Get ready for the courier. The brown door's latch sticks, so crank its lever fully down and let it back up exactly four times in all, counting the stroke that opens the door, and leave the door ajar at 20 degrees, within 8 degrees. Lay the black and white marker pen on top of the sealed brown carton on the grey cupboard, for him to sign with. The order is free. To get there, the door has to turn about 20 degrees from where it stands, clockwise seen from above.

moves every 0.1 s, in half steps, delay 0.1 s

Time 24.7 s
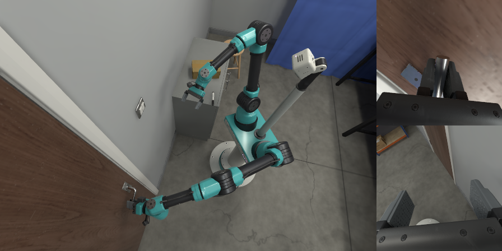C563 R504739408454553429419508558094 L417786273407532520463418457017

hold
L496504503
L495506503498502500500
L491506504
L489506504
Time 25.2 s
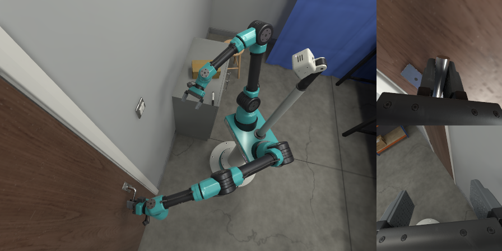C563 R504739408454553428419508558094 L417786273408532520462418456016

hold
hold
L489508506502500502500
L489510506508498500500
L489510506508500500500
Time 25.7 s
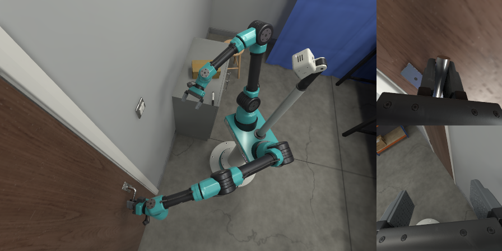C563 R504739408454553429419508558094 L417786273408532520462420454016

L493508506
L493506506504502499500
hold
hold
